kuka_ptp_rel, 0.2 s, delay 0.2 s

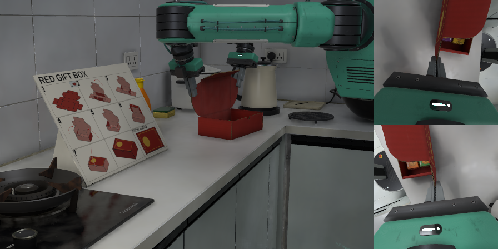R joints 84 40 -86 89 101 -74 -47, 649 -150 156, -1 38 -93, 100 6 1, 2. L joints 91 41 -97 94 103 -66 -37, 631 139 155, 2 -37 -93, -100 -6 0, 2. Torso joints 626. Base. Camera -484 1497 400, 63 -75 -20, -77 -64 0

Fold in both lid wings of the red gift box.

R: PTP_REL {A1 0.08, A2 1.60, A3 -0.63, A4 4.19, A5 -4.22, A6 2.87, A7 11.00}
R: GRIP(0.0)
L: PTP_REL {A1 0.64, A2 1.05, A3 -1.16, A4 3.89, A5 -4.97, A6 2.50, A7 11.98}
L: GRIP(0.0)
